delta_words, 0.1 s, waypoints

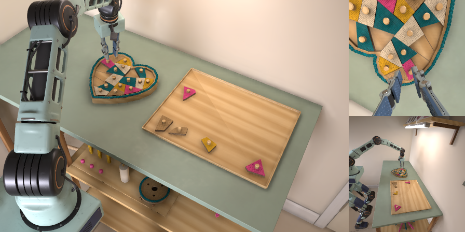R -216 879 1089, -8 99 15, -85 1 -53, 26. Base. Camera 974, 3 75 66, 100 -4 0

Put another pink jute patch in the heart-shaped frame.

R right 57 up 6 near 52 tipnear 1 ccw 10 B500501500
